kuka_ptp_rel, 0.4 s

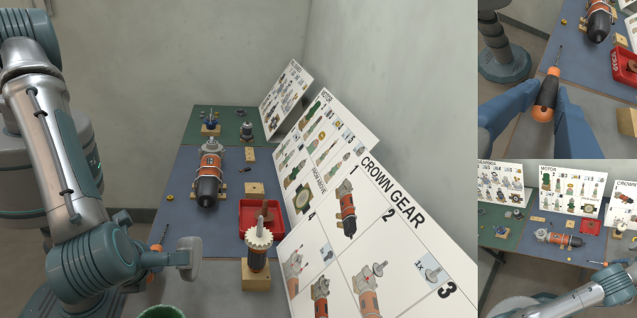R joints 56 69 60 27 85 23, 459 -426 42, 10 66 -75, 99 -3 11, 31. Torso joints 250. Base. Camera 586 -845 513, 6 87 -48, 100 -4 4

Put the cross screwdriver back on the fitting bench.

PTP_REL {A1 0.11, A2 1.77, A3 -1.54, A4 -0.04, A5 -0.18, A6 -0.18}
GRIP(21.7)
